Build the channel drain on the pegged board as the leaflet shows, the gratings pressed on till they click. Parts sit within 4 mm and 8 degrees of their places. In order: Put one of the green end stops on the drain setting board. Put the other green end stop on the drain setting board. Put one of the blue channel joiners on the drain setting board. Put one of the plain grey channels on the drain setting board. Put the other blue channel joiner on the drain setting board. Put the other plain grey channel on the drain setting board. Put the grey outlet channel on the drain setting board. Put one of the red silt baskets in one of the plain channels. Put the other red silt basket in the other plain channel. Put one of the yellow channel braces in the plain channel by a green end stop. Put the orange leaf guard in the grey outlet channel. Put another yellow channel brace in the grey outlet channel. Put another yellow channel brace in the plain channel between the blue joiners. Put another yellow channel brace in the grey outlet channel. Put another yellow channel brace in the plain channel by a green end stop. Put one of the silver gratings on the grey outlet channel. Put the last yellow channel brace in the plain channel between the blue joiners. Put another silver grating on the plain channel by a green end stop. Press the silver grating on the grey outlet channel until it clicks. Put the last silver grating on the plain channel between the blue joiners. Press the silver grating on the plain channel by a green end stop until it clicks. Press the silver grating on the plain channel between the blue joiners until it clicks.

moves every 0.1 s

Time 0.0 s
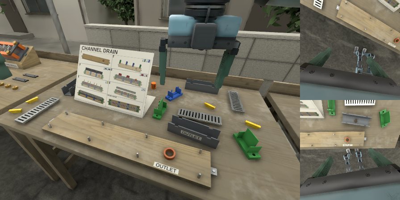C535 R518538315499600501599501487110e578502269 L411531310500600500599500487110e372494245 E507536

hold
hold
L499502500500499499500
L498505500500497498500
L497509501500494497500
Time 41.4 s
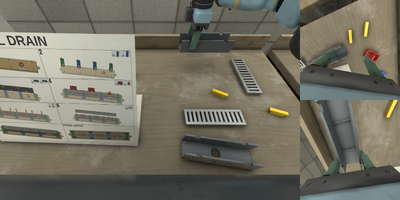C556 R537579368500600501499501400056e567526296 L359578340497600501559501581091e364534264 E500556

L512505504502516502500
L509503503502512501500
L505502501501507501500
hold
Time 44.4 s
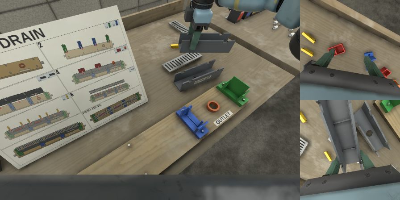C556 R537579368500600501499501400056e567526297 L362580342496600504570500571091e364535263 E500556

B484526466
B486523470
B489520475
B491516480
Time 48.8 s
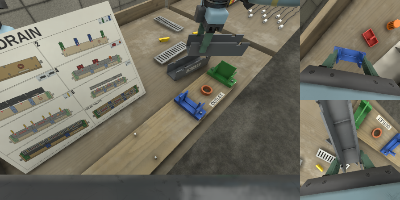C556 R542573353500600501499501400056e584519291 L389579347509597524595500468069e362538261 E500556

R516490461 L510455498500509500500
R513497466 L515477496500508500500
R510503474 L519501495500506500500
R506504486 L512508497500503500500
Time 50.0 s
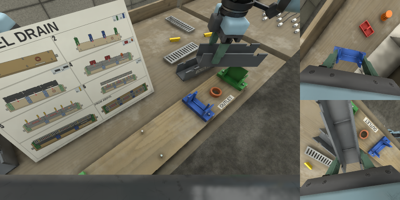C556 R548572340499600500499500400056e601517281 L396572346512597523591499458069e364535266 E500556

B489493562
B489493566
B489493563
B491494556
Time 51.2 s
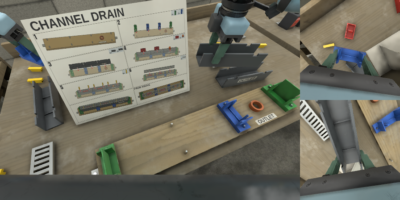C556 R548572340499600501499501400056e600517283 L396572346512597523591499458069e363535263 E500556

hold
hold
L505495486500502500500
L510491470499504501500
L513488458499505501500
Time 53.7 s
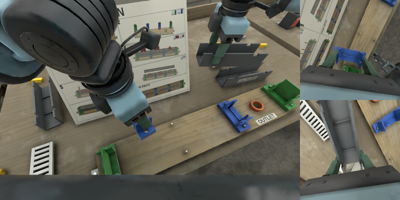C556 R548572340500600501499501400056e600517283 L491571285521597511552498414069e404525293 E500556

L553518498502507499500e553504515
L553517497502507499500e552505512
L551516496501507499500e549507507
L543513496501506499500
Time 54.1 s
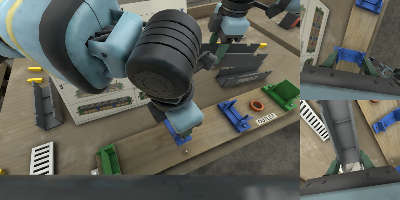C556 R548572340500600501499501400056e600517283 L514579284523597510542499409069e427527298 E500556

L533511497501505499500
L519506500500503499500
L508502501
L502500500500501500500
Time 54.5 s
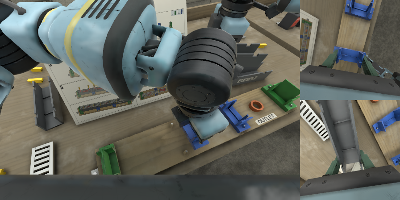C556 R548573340500600501499501400056e600517283 L524582283524597509538499407069e436530298 E500556

L500500500
hold
hold
hold
L491503496
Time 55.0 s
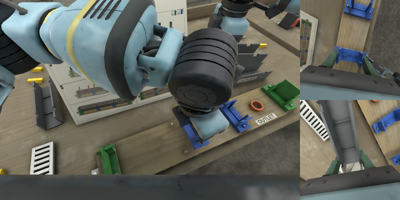C556 R548573340499600501499501400056e600517283 L524582283524597509537499407069e436530298 E500556

L483506493500500501500
L482508493
L486509494
L493510497
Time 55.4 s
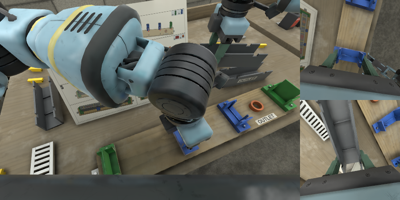C556 R548572340499600501499501400056e600517283 L517586280524597509537500407069e431532298 E500556

L498510499
L499511499
L500512500
L500512500
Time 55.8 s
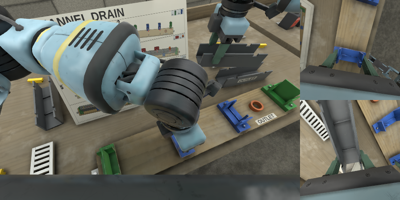C556 R548573340499600501499501400056e600517283 L517591280523597509537500407069e431535299 E500556

L500510500
L500506499
L500502500
hold
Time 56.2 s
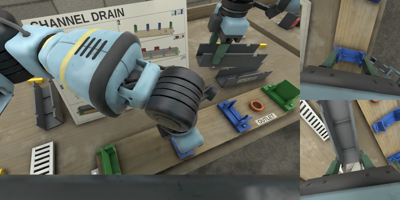C556 R548572340500600501499501400056e600517283 L517593280523597509537500407069e431536299 E500556

hold
L500501500500500500513
hold
hold
hold
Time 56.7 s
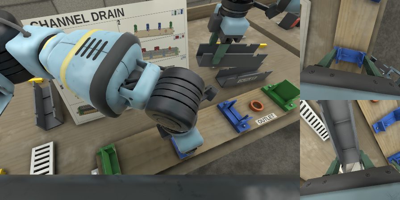C556 R548573340500600501499501400056e600517283 L517594280523597509537500407082e431536299 E500556

R498497493500499500500 L500493500
R493494481500496500500 L500480500e500486499
R489492468500493499500 L492473501500502501500e492480498
R485492457500492499500 L478474501500506501500
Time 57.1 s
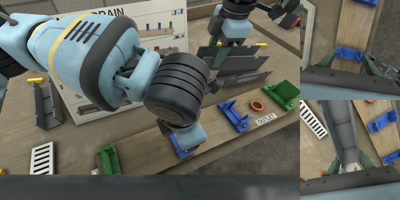C556 R545571332500600501505501400056e602515281 L515587280523597509536500407082e429532298 E500556

R483494452500491500500 L464480503499511501500
R482497451499490500500 L454487505499515502500
R482498451499491499500 L450490505499516503500
R482499450499491499500e501492495 L448491504499516503500
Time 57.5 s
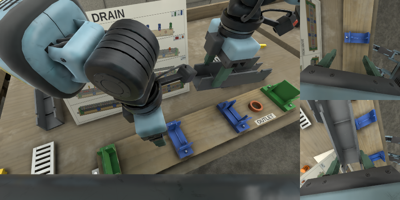C556 R537570311500600501519501402056e606513277 L497580282522598503516500401082e410531295 E500556

R482499450500490500500e499491496 L448491503499516503500
R483501451499490500500e496492499 L448491501499515504500
R485503456499492500500e494493501 L449490500499515504500
R487506465499493500500e493495503 L449491500499515503500
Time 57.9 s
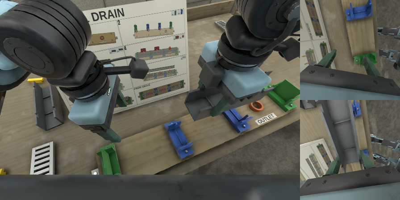C556 R529570290500600501532501405056e605509276 L474575282518598497493499400082e388531286 E500556

R491505477500495500500 L448492500500515503500
R495502489 L448492500500516503500
R499501496 L448494502500516504500e463502465
R500500499 L448496505501516504500e466503463
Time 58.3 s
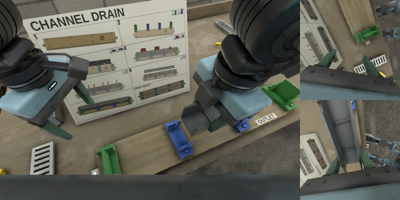C556 R527571283499600501536501407056e603508277 L451572283513599494469498405082e370532271 E500556

L448499508502516503500e470506462
R499499500500499499500 L448502511502516503500e473507462
L449504514502516503500
L450507516502515502500
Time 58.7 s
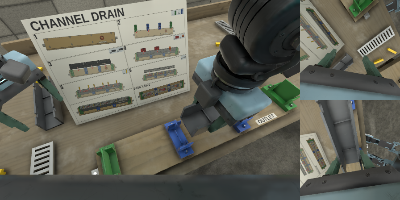C556 R527571283500600501537501407056e603508277 L431572287508599494450499414082e358535255 E500556

L453510520502514502500
L456512525502514502500
L461514531502515502500
L468516537502516502500
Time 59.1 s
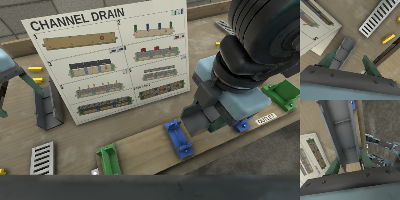C556 R527571283500600501537501407056e603508278 L409577298505600496430500429082e354538246 E500556

L477517543503516503497
L486516547503515503500e510502523
L492515545503513502500e512501525
L494512538503511502500
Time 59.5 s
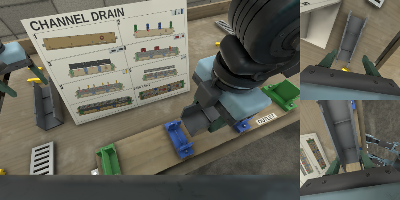C556 R527571283500600501537501407056e603508277 L401584317501600498416500446079e358540254 E500556

L496509526502508502500
L499504512501504501500
hold
hold
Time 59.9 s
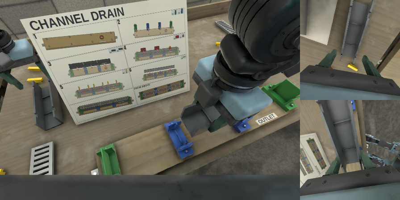C556 R527571283500600501537501407056e603508277 L400586324500600499412499452079e360540259 E500556

hold
L501500501
hold
hold
hold
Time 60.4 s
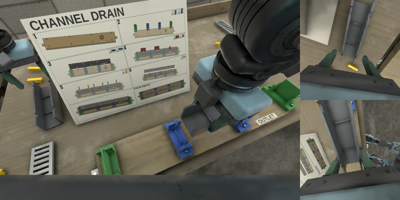C556 R527571283500600501537501407056e603508277 L400586324500600499412499452079e360540259 E500556

R501506501500501500500 L501512499
R501512502 L501524498
R500513501 L501529498500500499500
R499512500 L501525498501501499469
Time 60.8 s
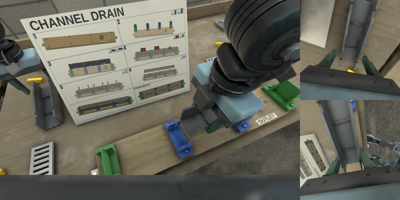C556 R527575284500600500536500407056e603510278 L400595323500600499412500452079e360543258 E500556

R500512500 L501516499
R500513500 L500506500
R500516500
R500518500e497505504
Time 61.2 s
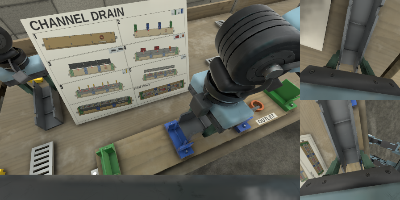C556 R527580284500600500536501407056e602514280 L400599323500600500412500453056e360545257 E500556

R500519500
R500518500
R501516500 L500501500500500500490
R500512500
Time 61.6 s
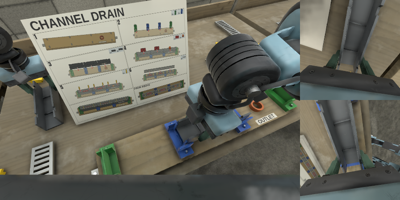C556 R527590284500600500536500407056e602517282 L400599323500600500412500453056e360545257 E500556

R500506500
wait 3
R500501500
hold
hold
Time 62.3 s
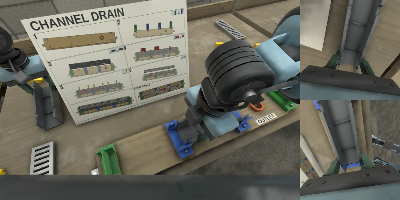C556 R527591284499600500536501407056e602518282 L400599323500600500412500453056e360545258 E500556

R500501500500500499512
hold
hold
hold
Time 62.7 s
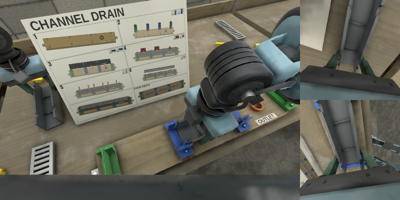C556 R527591284500600500536500407068e601518283 L400599323500600500412500453056e360545257 E500556

R500492500 L501496497500501500500
R500478500 L503486490500504500500
R507472508 L503477479499509500500
R519476521500502500503 L499474465499514499500
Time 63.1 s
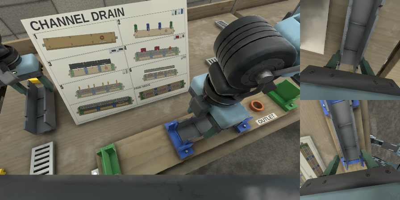C556 R529582286500600500536500407068e603515280 L401593316500600500408500462056e358543255 E500556

R528484532500503500504e524499482 L499474456499517499500
R533491539500503500500e522502483 L502474454498518499500
R535495541500503500500 L511474458498518500500
R536498542500503500500 L523473464498519500500
